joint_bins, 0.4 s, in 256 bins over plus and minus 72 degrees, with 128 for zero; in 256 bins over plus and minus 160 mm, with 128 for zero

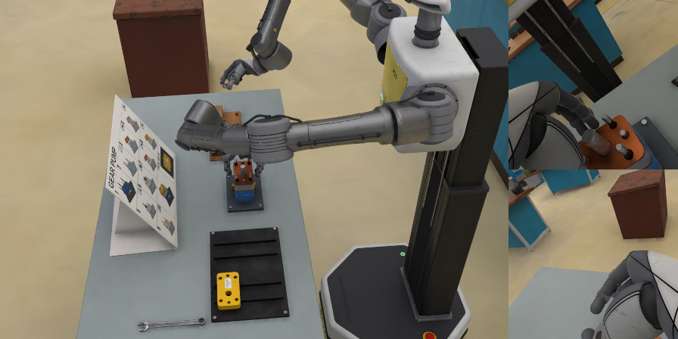R joints 91 80 -112 126 -153 69 12, 600 -378 157, 75 29 -59, 20 -96 -21, 9, tips 17 32 122, 18 68 123, 7 47 80, -11 44 71. L joints 88 24 -102 62 -48 89 45, 549 6 94, 1 0 -100, 100 1 1, 68, tips 12 -9 134, 25 -93 135, 7 -93 135, -11 -43 71. Torso joints 765. Base. Camera 555 1336 1279, -2 -75 -66, -100 6 -3

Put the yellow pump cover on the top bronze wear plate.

128 128 128 128 128 128 128 22 128 128 128 127 129 128 128 129 129 128 128 128 133 130 127 131 131 130 128 168 128 129 128 128 127 128 128 127 128 128 128 128 128 128 128 128
